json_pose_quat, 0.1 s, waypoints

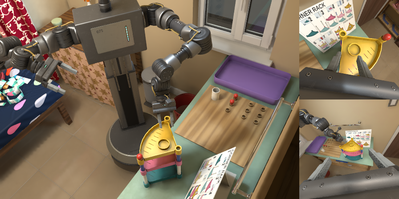R 488 -248 672, 42 74 -53, 87 -49 0, 110. L 633 126 368, 56 -9 -82, -16 -99 0, 46. Base. Camera 1391 -64 1444, -66 11 -75, 27 96 -10
{"right": {"position": [0.488, -0.248, 0.672], "rotation": [0.244, -0.756, -0.440, -0.418], "gripper": 0.110}, "left": {"position": [0.633, 0.126, 0.368], "rotation": [0.024, 0.952, -0.078, 0.296], "gripper": 0.046}, "base": [0.000, 0.000, 0.000]}

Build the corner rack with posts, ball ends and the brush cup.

{"right": {"position": [0.489, -0.248, 0.671], "rotation": [0.244, -0.756, -0.441, -0.417]}, "left": {"position": [0.616, 0.155, 0.355], "rotation": [0.027, 0.952, -0.087, 0.292]}}
